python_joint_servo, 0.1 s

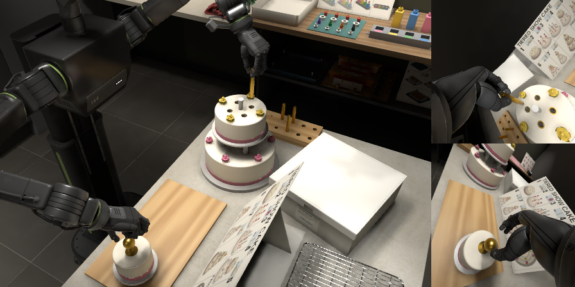R joints 119 77 -123 92 123 -58 -48, 501 -383 1057, 0 0 -100, 61 79 -1, 44, tips 13 11 104, 20 67 105, 5 68 105, -8 34 56, -18 32 50. L joints 130 31 -112 85 101 -64 38, 590 105 1258, 0 1 -100, -97 26 0, 4, tips 13 -29 104, 20 -45 105, 5 -47 105, -9 -36 47, -18 -35 43. Torso joints 768. Base. Camera 949 -733 1811, -37 64 -67, 88 48 -2
right.servo_j([2.072, 1.341, -2.148, 1.607, 2.142, -1.008, -0.844])
right.gripper.move(0.044)
right.move_thumb(0.013, 0.011, 0.104)
right.move_index(0.020, 0.067, 0.105)
right.move_middle(0.005, 0.068, 0.105)
right.move_ring(-0.008, 0.034, 0.056)
right.move_little(-0.018, 0.032, 0.050)
left.servo_j([2.276, 0.540, -1.952, 1.490, 1.770, -1.115, 0.669])
left.gripper.move(0.004)
left.move_thumb(0.013, -0.029, 0.104)
left.move_index(0.020, -0.045, 0.105)
left.move_middle(0.005, -0.047, 0.105)
left.move_ring(-0.009, -0.036, 0.047)
left.move_little(-0.018, -0.035, 0.043)
torso.move(0.768)
base.move(0.000, 0.000, 0.000)

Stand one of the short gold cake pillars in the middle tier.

right.servo_j([2.073, 1.340, -2.148, 1.609, 2.141, -1.007, -0.842])
left.servo_j([2.289, 0.447, -1.990, 1.522, 1.714, -1.105, 0.898])
left.gripper.move(0.000)
left.move_thumb(0.014, -0.039, 0.101)
left.move_index(0.019, -0.041, 0.103)
left.move_middle(0.005, -0.041, 0.102)
left.move_little(-0.018, -0.035, 0.042)
